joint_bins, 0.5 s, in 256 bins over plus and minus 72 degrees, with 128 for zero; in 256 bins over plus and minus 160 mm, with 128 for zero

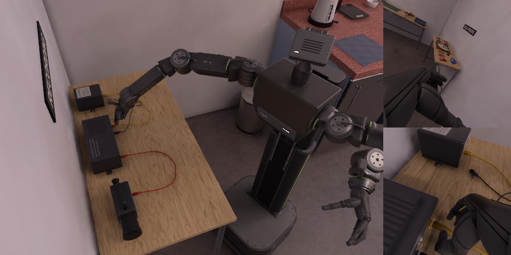R joints 86 66 -120 56 -95 46 -54, 530 -629 45, 54 18 -82, -36 -83 -42, 13, tips 14 21 91, 14 56 92, 6 37 56, -9 35 49, -18 34 45. L joints 56 113 -35 140 -125 61 -26, 437 400 424, 88 -29 -38, -25 -96 16, 81, tips 13 10 103, 18 -89 104, 3 -89 105, -11 -90 102, -24 -88 86. Torso joints 775. Base. Camera 978 399 1168, -47 -49 -73, -75 67 3

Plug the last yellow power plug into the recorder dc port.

153 171 134 191 84 148 126 43 129 129 128 128 128 128 127 128 131 128 127 132 128 128 130 128 128 128 128 128 128 128 255 128 128 128 128 128 128 128 128 128 128 128 128 128 128 128 128 128 128 128
